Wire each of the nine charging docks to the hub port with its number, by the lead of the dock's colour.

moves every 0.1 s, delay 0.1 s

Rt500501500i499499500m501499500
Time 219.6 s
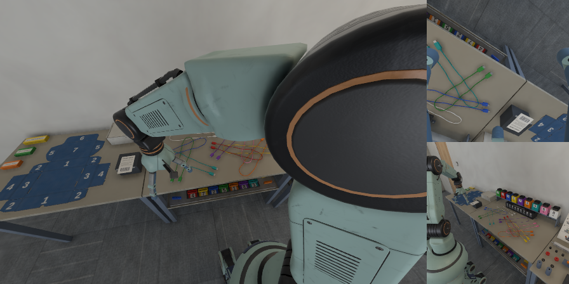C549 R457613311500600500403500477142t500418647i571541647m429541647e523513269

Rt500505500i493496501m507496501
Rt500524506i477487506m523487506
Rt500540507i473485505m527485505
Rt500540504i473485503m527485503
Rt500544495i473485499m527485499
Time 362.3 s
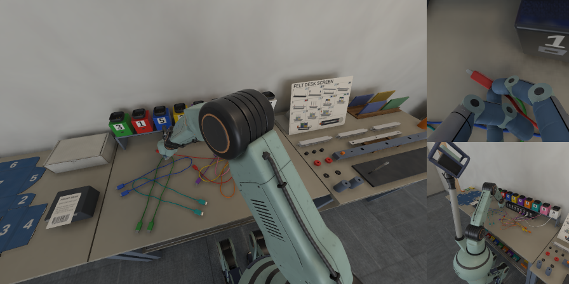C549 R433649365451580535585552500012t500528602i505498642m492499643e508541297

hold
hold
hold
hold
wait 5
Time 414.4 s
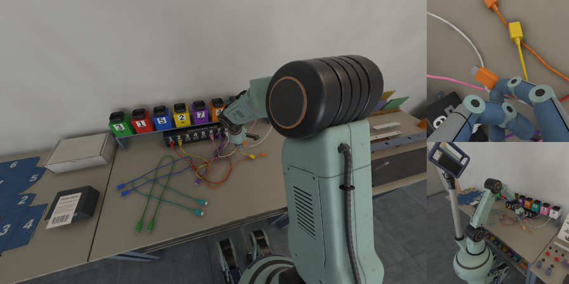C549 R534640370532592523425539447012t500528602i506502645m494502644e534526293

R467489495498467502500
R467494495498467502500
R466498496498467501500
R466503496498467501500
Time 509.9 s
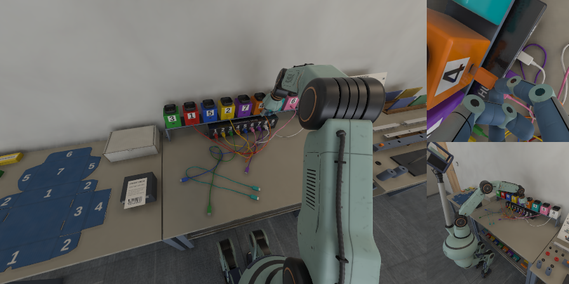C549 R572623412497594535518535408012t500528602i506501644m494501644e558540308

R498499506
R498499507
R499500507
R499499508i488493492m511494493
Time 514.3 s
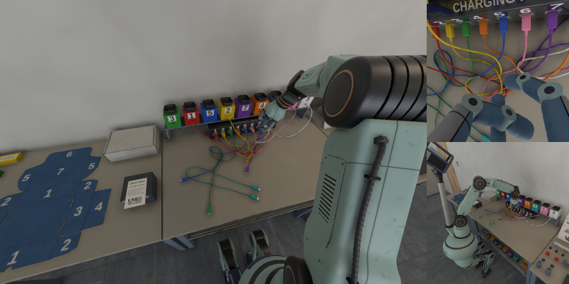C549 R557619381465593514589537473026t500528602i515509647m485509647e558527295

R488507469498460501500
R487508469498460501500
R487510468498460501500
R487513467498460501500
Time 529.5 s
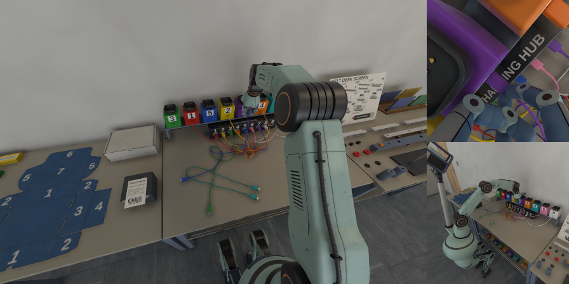C548 R545622413498596527535526410026t500528596i505517646m492515647e547544312

R502503494t500495501
R502502495
R500501498t500504503i490492493m511496494
Ri490496494m511499495
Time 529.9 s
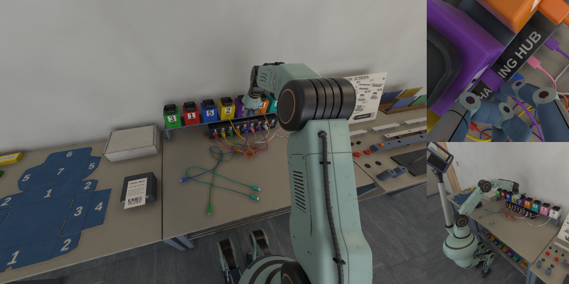C549 R546622410498596527535526410013t500523597i505509645m493508646e547541309

Rt500504503i489496494
Rt500502503i505503499m494504500
Ri511506499m489506499
R500500500i511506499m489506499
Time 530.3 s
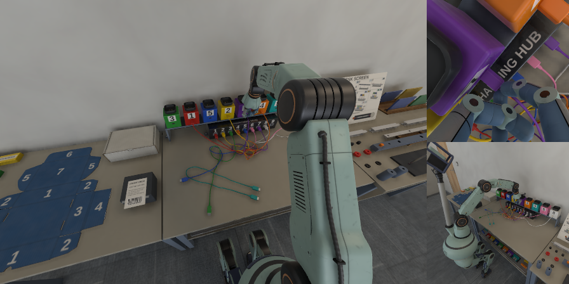C549 R546622410498596527535526410019t500528601i507510644m491509645e547541309

Ri509503501m492503500
Ri503498502m499498501
Ri499496502m502496502
Ri498496501
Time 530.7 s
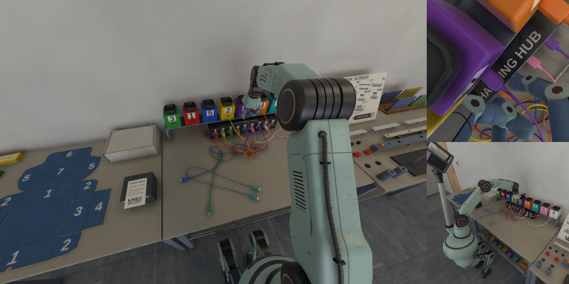C549 R546622410498596527535526410031t500528602i517513645m482512645e547541309

Ri498497501
hold
Rm501499500
Ri500499500
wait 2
R497487487500498500500
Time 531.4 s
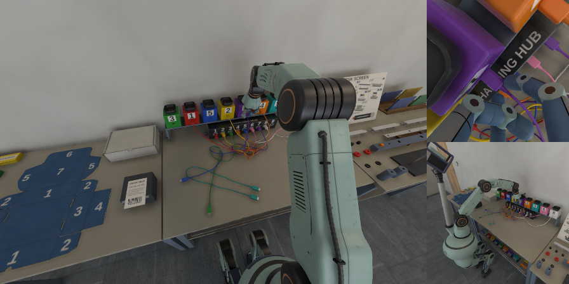C549 R546622410498596527535526410026t500528602i515509647m485509647e547541309

R493476472500494500500
R491482461500481501500
R491496457500468501500
R492504460500462501500
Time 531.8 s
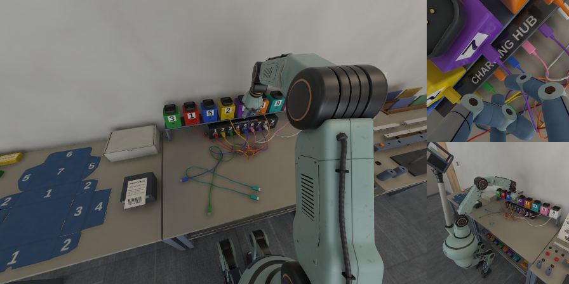C549 R543616400494596527547527416026t500528602i515509647m485509647e547531300

R493505462500460502500
R494505465499459502500
R494505468499458502500
R495505470499457502500
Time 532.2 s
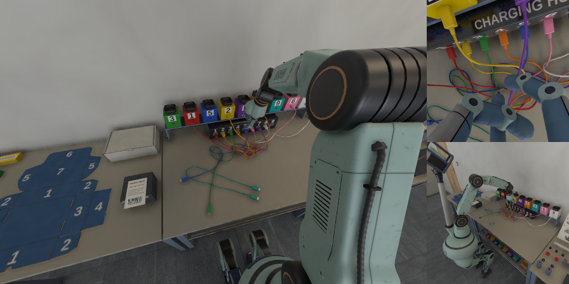C549 R539618383478596519585529456026t500528602i515509647m485509647e548524292

R495505470498457502500
R495504471498457502500
R495504472498457502500
R495504473498457502500
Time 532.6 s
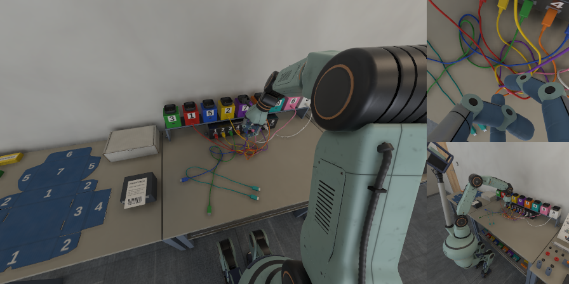C549 R537620370469595501594531515026t500528602i515509647m485509647e549523291

R495504474498457501500
R494504474498457501500
R494504473498457500500
R494504473498458500500
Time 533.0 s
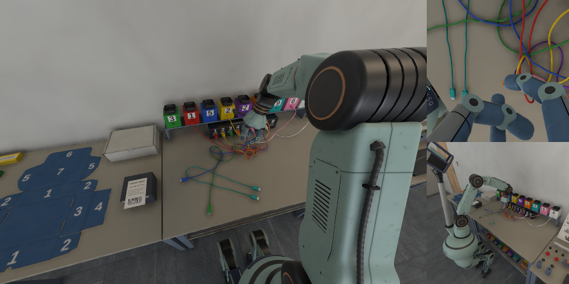C549 R534621357474594479566533568026t500528602i515509647m485509647e548524292

R494505473497457500500
R494506474497458500500
R494507473498458499500
R494508472498458499500
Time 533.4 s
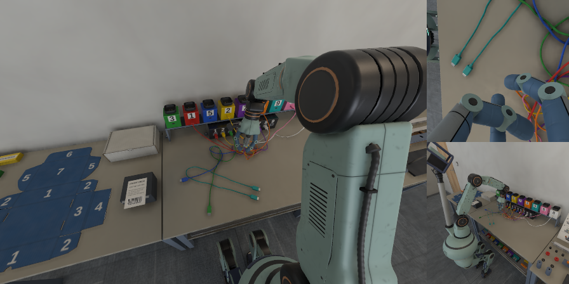C549 R532624345492593465513536593026t500528602i515509647m485509647e543524291

R494509472498458499500
R493511471499458499500
R493513470499459498500
R493516469499459498500
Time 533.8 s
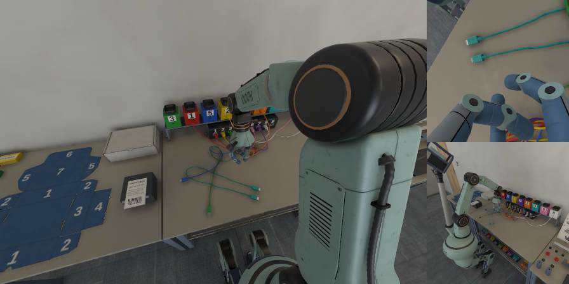C549 R530628333516593466456538582026t500528602i515509647m485509647e538520285

R492519468499461498500
R492523466499465499500
R493527467500471499500
R495529473500483500500
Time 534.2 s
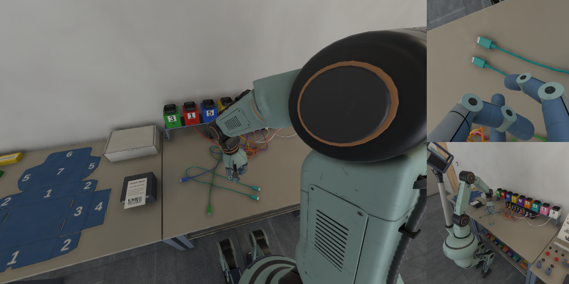C549 R527636319535591481419540543026t500528602i515509647m485509647e534517278

R496527481
R498517491
hold
hold
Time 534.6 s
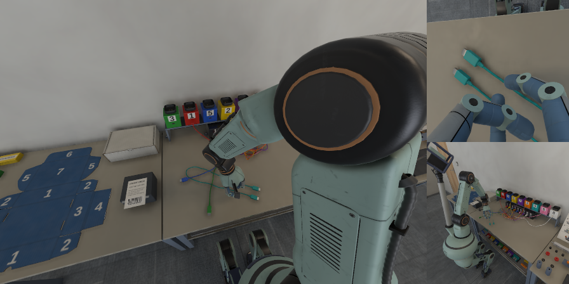C549 R526647311538591486414541531026t500528602i515509647m485509647e531518279

hold
B500499500
B502495500
B506487501
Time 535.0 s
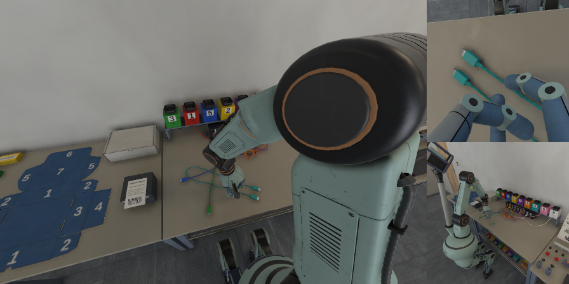C549 R526647311538591486414540531026t500528602i515509647m485509647e531518279

B509479501
B511474501
R501500500 B511474501
B510477501
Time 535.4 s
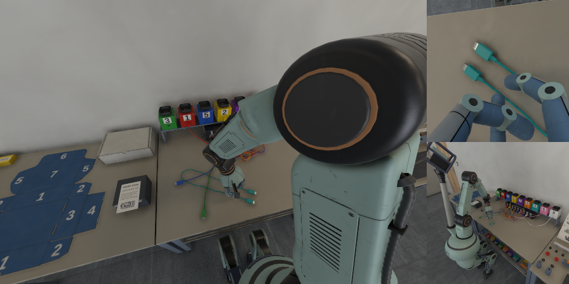C549 R526647311538591486414540531026t500528602i515509647m485509647e531518279

B506485501
hold
hold
hold
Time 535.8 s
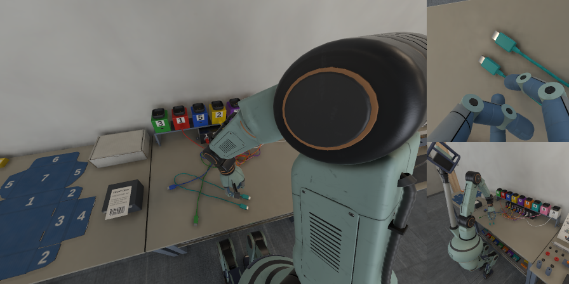C549 R525647310538592486414540531026t500528602i515509647m485509647e530518279

hold
hold
hold
hold
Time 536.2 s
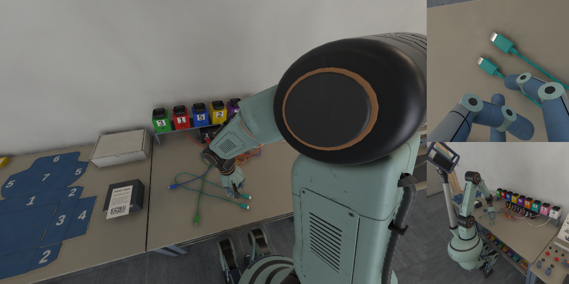C549 R526647311538591486414540531026t500528602i515509647m485509647e531518279

R508509499500501500500
R515518498
R513519498500501499500
R507515498
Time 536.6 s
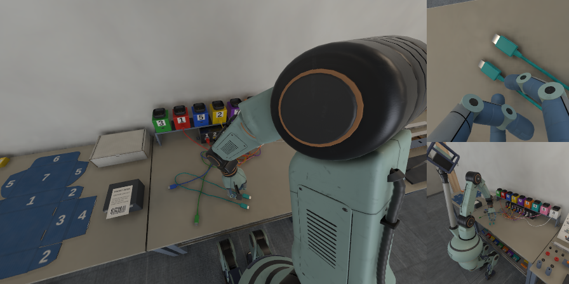C549 R529651310538591486414541532026t500528602i515509647m485509647e530520281

R503511499
R501507500
R500504500
hold
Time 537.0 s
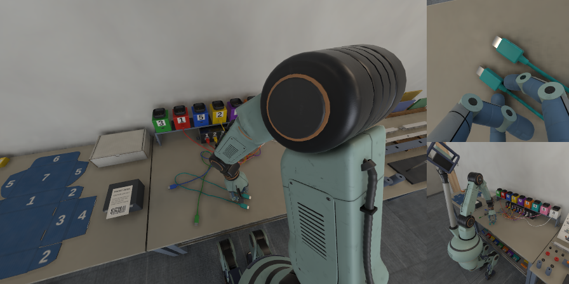C549 R531655310539591486415541532025t500528602i515508646m485508646e529522285

Ri500503501m499502501
Ri500504502m499504502
Ri490498501m509498501
Ri481492492m519491492
Ri484493492m517492491
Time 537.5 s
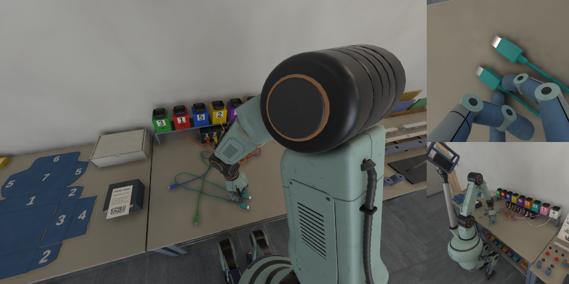C549 R531656310539591486415541532019t500528602i510506647m489506647e529522285

Ri490497495m511496494
Ri491500496m510500496
Ri493501498m508501497
Ri494501498
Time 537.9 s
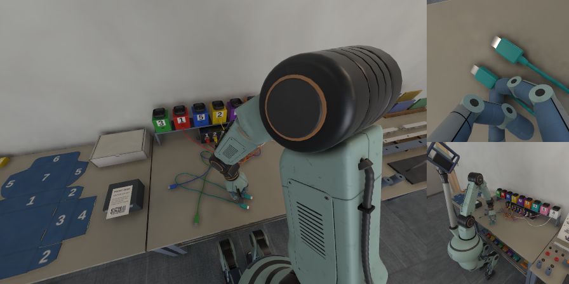C549 R531656310539591486415541532012t500528602i506502644m494502644e529522285

hold
hold
hold
hold
R509487503
